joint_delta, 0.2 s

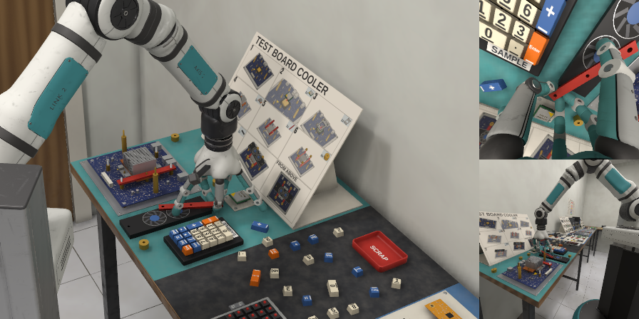R joints 41 41 101 0 39 -50, 466 -352 21, -1 1 -100, 99 16 -1, 15, tips 0 -17 147, 90 -29 145, 8 13 146, -7 13 146, -100 -32 140. Torso joints 708. Base. Camera -953 -409 1085, 83 1 -56, 3 -100 4

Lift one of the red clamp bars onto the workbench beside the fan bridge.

R499499503498494503502t500500499i499501500m502502499r499501499l500500500 B500500500
